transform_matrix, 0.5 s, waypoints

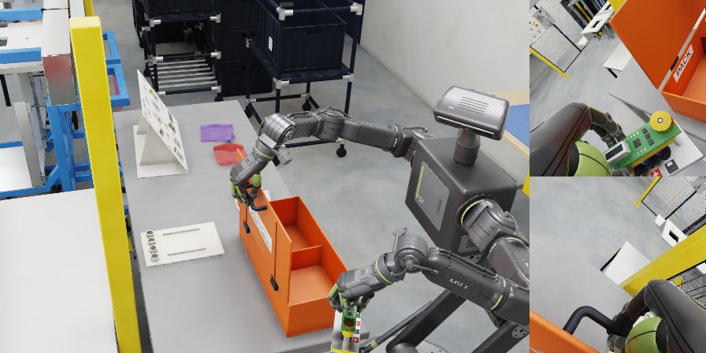R 632 -42 314, -11 -1 -99, 99 9 -11, 0, tips 13 40 123, 19 51 126, 6 48 122, -10 43 56, -22 41 51. L 469 339 260, 0 0 -100, -91 40 0, 26, tips 15 -29 124, 24 -70 125, 7 -70 125, -10 -43 56, -22 -42 51. Base. Camera 922 1227 1257, -21 -81 -55, -97 23 3
right matrix: -0.086 0.990 -0.110 0.632 0.996 0.085 -0.012 -0.042 -0.002 -0.111 -0.994 0.314; gripper: 0.000; thumb: 0.013 0.040 0.123; index: 0.019 0.051 0.126; middle: 0.006 0.048 0.122; ring: -0.010 0.043 0.056; little: -0.022 0.041 0.051
left matrix: -0.404 -0.915 -0.002 0.469 -0.915 0.404 -0.001 0.339 0.002 0.001 -1.000 0.260; gripper: 0.026; thumb: 0.015 -0.029 0.124; index: 0.024 -0.070 0.125; middle: 0.007 -0.070 0.125; ring: -0.010 -0.043 0.056; little: -0.022 -0.042 0.051
base: 0.000 0.000 0.000

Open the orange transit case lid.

right matrix: -0.095 0.989 -0.112 0.644 0.995 0.094 -0.013 -0.041 -0.003 -0.113 -0.994 0.312; thumb: 0.009 0.057 0.116; index: 0.019 0.035 0.119; middle: 0.005 0.044 0.120; ring: -0.010 0.044 0.055; little: -0.021 0.041 0.051
left matrix: -0.404 -0.915 -0.001 0.470 -0.915 0.404 -0.002 0.339 0.002 0.001 -1.000 0.262; gripper: 0.011; thumb: 0.019 -0.064 0.108; index: 0.022 -0.051 0.120; middle: 0.006 -0.053 0.118; ring: -0.011 -0.043 0.056
